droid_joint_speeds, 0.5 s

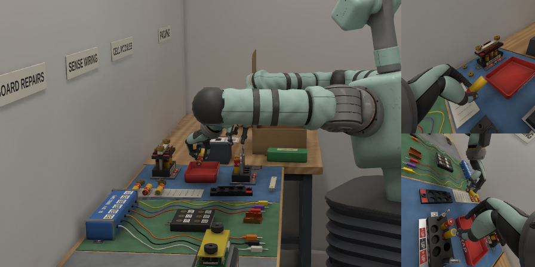R joints 86 45 -64 87 113 -65 4, 559 -10 125, -2 5 -100, 32 95 4, 18, tips 13 18 104, 13 60 105, 6 37 59. L joints 88 66 -81 113 65 -69 133, 582 148 105, 15 -42 -90, -92 -38 2, 6, tips 13 -26 104, 13 -52 105, 6 -37 54. Torso joints 188. Base. Camera -609 1670 588, 60 -77 -21, -79 -61 -2

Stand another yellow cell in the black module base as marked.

[-0.31, -0.09, 0.55, -0.12, 0.62, 0.19, -0.50, 0.77, 0.000, 0.000, 0.000, 0.000, 0.000, 0.000, 0.000, 0.000, 0.002, -0.27, 0.06, 0.27, 0.31, -0.52, 0.35, 0.34, 1.00, 0.000, 0.000, 0.000, 0.000, 0.000, 0.000, 0.000, 0.000, 0.000, 0.000, 0.000, 0.000, 0.000]
